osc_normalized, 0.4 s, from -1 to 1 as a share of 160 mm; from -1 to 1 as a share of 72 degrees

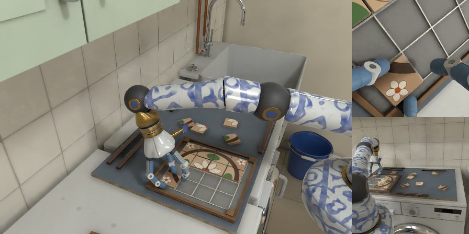R 573 225 46, -41 0 -91, -41 90 18, 55, tips 0 -36 146, 30 17 147, -31 18 146. Base. Camera 307 768 651, 36 -75 -55, -90 -44 2

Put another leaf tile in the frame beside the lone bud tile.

[0.001, 0.002, 0.016, 0.000, 0.000, 0.000, 0.20, 0.000, 0.008, 0.000, 0.000, 0.000, 0.000, 0.014, -0.002, -0.004, 0.000, 0.000, 0.000]
